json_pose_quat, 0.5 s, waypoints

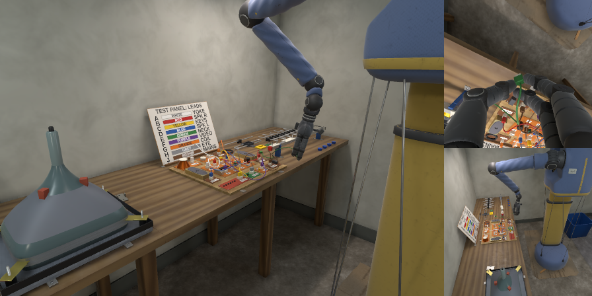R -145 -594 804, 9 -20 -98, 83 56 -4, 1, tips 0 -14 176, 15 19 178, -15 1 174. Base. Camera 953 211 1232, -59 -75 -29, -79 61 0
{"arm": {"position": [-0.145, -0.594, 0.804], "rotation": [0.086, 0.467, 0.878, -0.067], "gripper": 0.001, "thumb": [0.000, -0.014, 0.176], "index": [0.015, 0.019, 0.178], "middle": [-0.015, 0.001, 0.174]}, "base": [0.000, 0.000, 0.000]}

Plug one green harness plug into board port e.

{"arm": {"position": [-0.108, -0.682, 0.964], "rotation": [0.036, 0.284, 0.955, 0.077], "gripper": 0.000, "thumb": [0.000, -0.005, 0.172], "index": [0.015, 0.003, 0.172], "middle": [-0.015, -0.001, 0.174]}}
